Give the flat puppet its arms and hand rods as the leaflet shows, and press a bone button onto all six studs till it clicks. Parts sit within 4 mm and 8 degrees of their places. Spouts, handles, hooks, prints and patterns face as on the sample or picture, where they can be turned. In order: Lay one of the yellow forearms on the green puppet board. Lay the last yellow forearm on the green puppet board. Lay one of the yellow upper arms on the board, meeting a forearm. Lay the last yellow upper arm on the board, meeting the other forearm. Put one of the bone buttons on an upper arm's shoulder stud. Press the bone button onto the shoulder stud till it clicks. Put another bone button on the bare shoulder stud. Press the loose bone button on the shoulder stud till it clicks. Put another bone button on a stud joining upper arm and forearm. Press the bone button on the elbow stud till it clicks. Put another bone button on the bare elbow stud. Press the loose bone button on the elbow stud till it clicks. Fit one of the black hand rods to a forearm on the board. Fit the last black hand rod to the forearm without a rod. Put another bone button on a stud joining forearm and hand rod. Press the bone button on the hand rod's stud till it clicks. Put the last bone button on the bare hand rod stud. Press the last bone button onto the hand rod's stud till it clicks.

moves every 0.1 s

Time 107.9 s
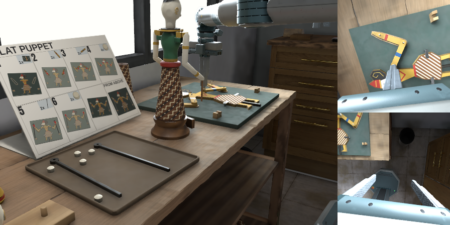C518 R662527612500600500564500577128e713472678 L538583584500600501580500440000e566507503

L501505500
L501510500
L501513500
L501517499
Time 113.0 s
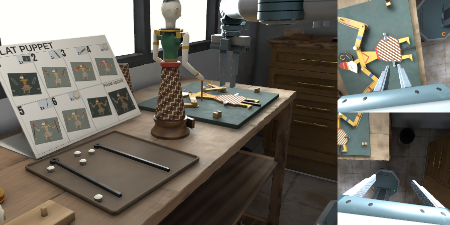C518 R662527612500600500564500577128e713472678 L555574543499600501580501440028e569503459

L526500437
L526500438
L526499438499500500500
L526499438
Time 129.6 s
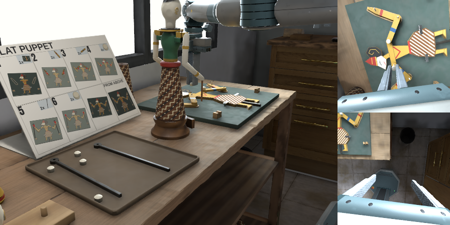C518 R662527610500600500564500577128e713472676 L525578564500600500580500440015e565508488

hold
L501499500
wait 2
L502506500
L502512499
L501516499
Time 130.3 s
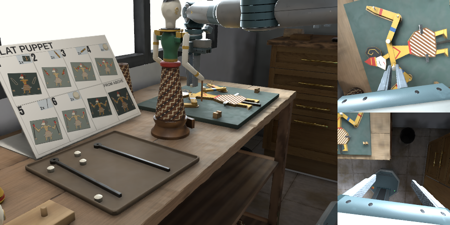C518 R662527610500600500564500577128e713472676 L525580564500600500580500440015e565509488

L501515500
L501513500
L501511500
L501509500
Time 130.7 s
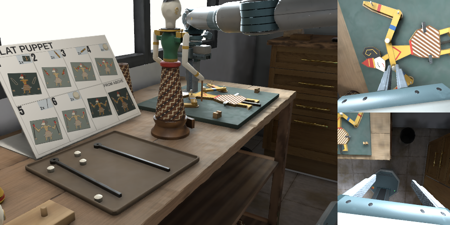C518 R662527610500600500564500577128e713472676 L525585564500600500580500440015e565511488

L501507500
L501505500
L501502500500500500510
L501503500500500500509
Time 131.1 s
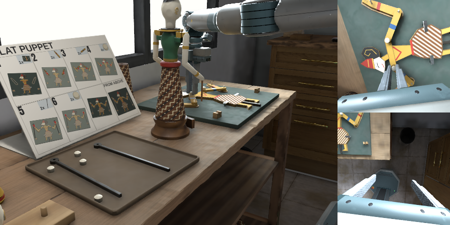C518 R662527610500600500564500577128e713472676 L525586564499600500580501440015e565512489

hold
hold
L502496499
L502491499
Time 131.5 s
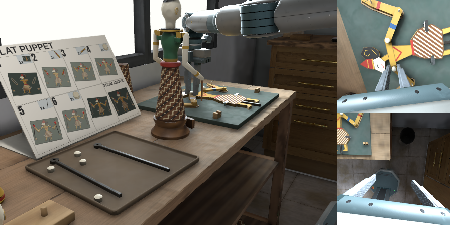C518 R662527610500600500564500577128e713472676 L525587564500600500580500440024e565513489

L501485499
L501486500
hold
hold
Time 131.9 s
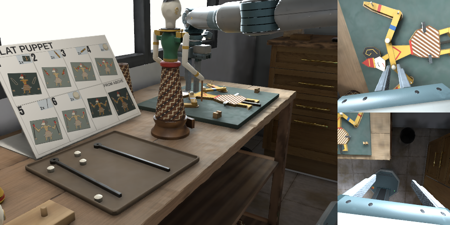C518 R662527610500600500564500577128e713472676 L525584564500600500580500440024e565511488

hold
L501498500500500500476
hold
hold
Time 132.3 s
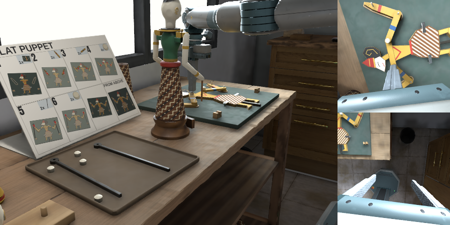C518 R662527610500600500564500577128e713472676 L525583564500600500580500440000e565511488

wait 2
L501501500
L501505500
L501509500
L501512499e500504505
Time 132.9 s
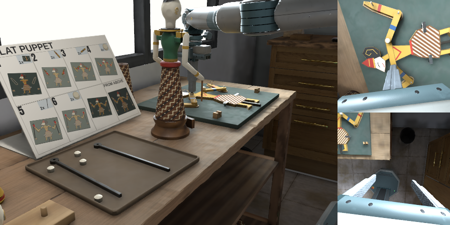C518 R662527610500600500564500577128e713472676 L525584564500600500580500440000e565511489

L501516499
L501520499
L501520499
hold
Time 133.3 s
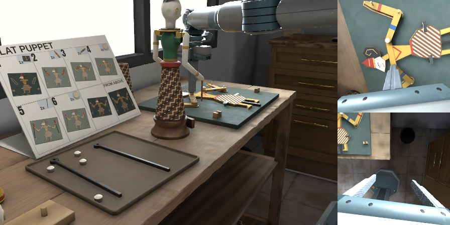C518 R663527610500600500564500577128e713472676 L525585564499600501580501440000e565511489

hold
L502510499
L502501499
L502498499
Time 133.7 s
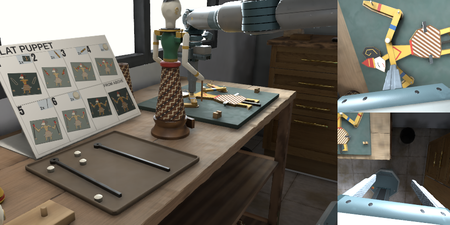C518 R662527610500600500564500577128e713473676 L525585564499600500580501440000e565511489

L502497500500500500524
hold
hold
L501497499
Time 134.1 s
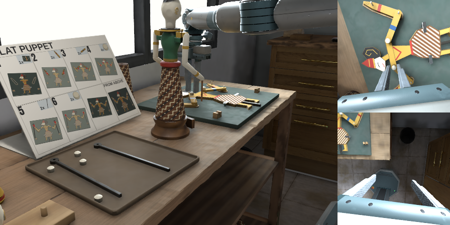C518 R662527610500600500564500577128e713472676 L525584564500600500580500440024e565511489

L501499499
L501504499
L501508500
L501507500
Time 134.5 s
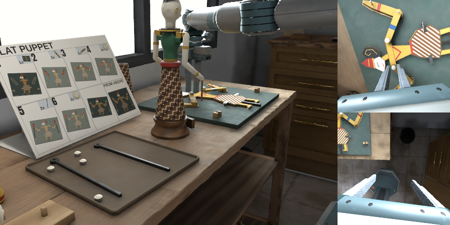C518 R662527610500600500564500577128e713472676 L525585564499600500580500440024e565511489

L501504500
hold
hold
L501499500500500500476
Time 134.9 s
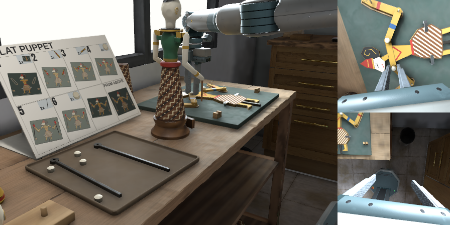C518 R662527610500600500564500577128e713472676 L525587564499600500580500440024e565512489

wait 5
L502498500
L502497500
hold
hold
hold
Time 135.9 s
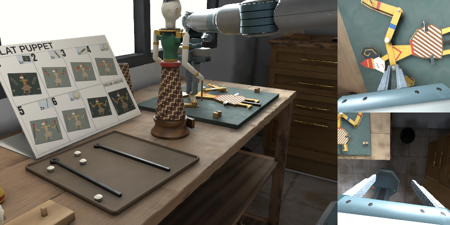C518 R662527610500600500564500577128e713472676 L525587564500600500580500440015e565512489

L501498500500500500513
hold
hold
hold
L501499500
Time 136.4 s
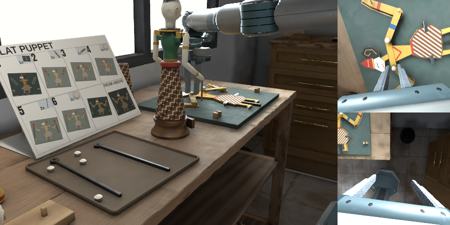C518 R662527610500600500564500577128e713472676 L525586564500600500580500440028e565512489

L502492500
L503483498
L508473490
L515468479
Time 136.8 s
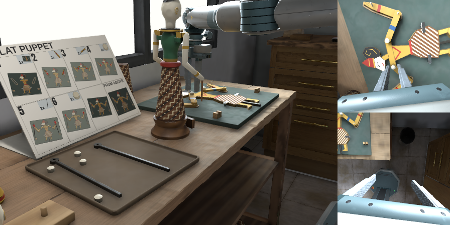C518 R662527610500600500564500577128e713472676 L526582563500600500580500440028e565510487

L524472465e501485458
L531480454
L536489447
L538495444500500499500
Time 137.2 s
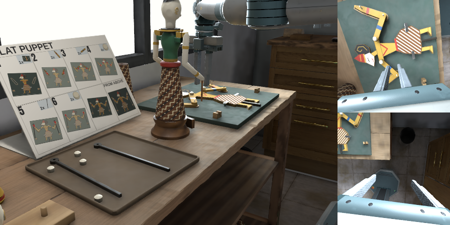C518 R662527610500600500564500577128e713472676 L534575550499600500580501440028e566506470

L539498444
L539499444
L539500444
L539499444
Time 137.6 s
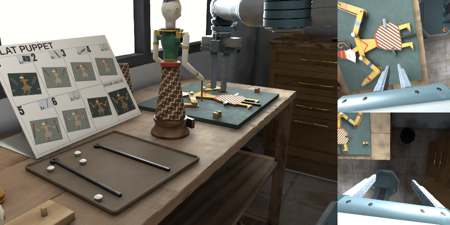C518 R662527610500600500564500577128e713472676 L547574531499600501580501440028e572506449

L539499443e525494445
L539500443
L539500443
L540500444500500499500
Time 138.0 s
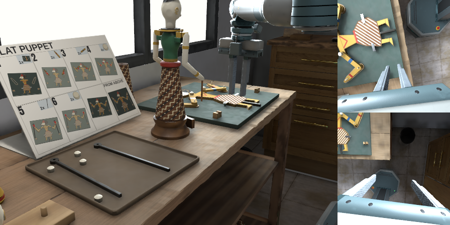C518 R662527610500600500564500577128e713472676 L560574512499600500580501440028e582504430

L539499445
L538499446
L535499451
L530499458
